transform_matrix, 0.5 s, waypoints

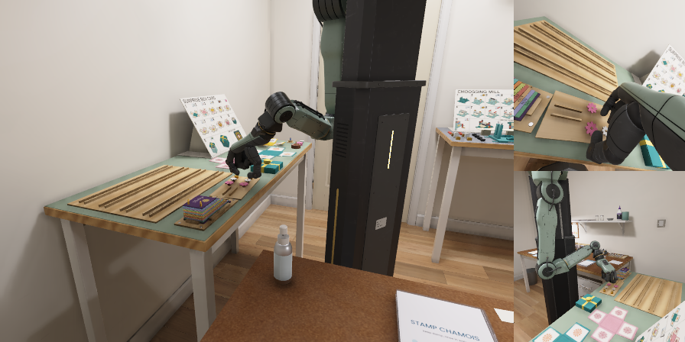R 116 315 36, 1 1 -100, 93 38 1, 21, tips 22 28 129, 22 85 130, 8 52 90, -13 48 80. Base. Camera -705 721 342, 84 -46 -30, -49 -87 -1
matrix: -0.378 0.926 0.005 0.116 0.926 0.378 0.009 0.315 0.006 0.008 -1.000 0.036; gripper: 0.021; thumb: 0.022 0.028 0.129; index: 0.022 0.085 0.130; middle: 0.008 0.052 0.090; ring: -0.013 0.048 0.080
base: 0.000 0.000 0.000

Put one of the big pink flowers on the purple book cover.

matrix: -0.370 0.929 0.001 0.115 0.929 0.370 -0.003 0.316 -0.003 0.000 -1.000 0.008; gripper: 0.022; thumb: 0.022 0.027 0.129; middle: 0.008 0.053 0.090
